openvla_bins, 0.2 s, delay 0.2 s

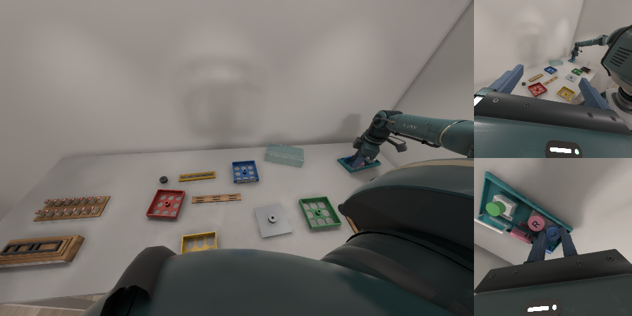R 501 19 693, 0 70 72, -45 64 -63, 28. L -422 116 172, 72 -44 54, 69 56 -47, 110. Base. Head -25 45. Camera 534, 0 -71 -71

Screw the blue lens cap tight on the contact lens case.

128 126 126 129 89 90 88 128 128 128 128 128 128 255 128 128 128 128 128
